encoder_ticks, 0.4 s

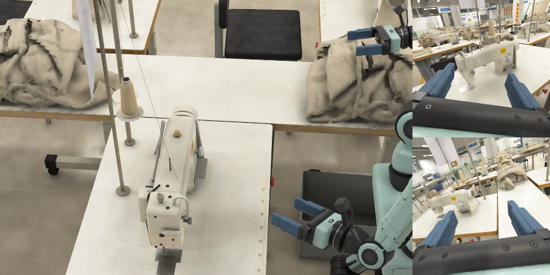R joints 11 -36 -71 130 59 76 54, 100 -441 308, 98 19 -7, 18 -98 -13, 94. L joints 37 -13 -5 147 97 72 6, 291 234 278, 85 -52 -7, -51 -80 -31, 94. Torso joints 279. Camera 349 1326 1478, 9 -74 -67, -99 -10 -2
2177,1636,1240,3525,2723,2908,2658,94,2470,1906,1996,3717,3147,2863,2115,94,279

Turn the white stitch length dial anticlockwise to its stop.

2172,1655,1266,3554,2766,2869,2657,94,2461,1930,2005,3710,3174,2859,2117,94,279
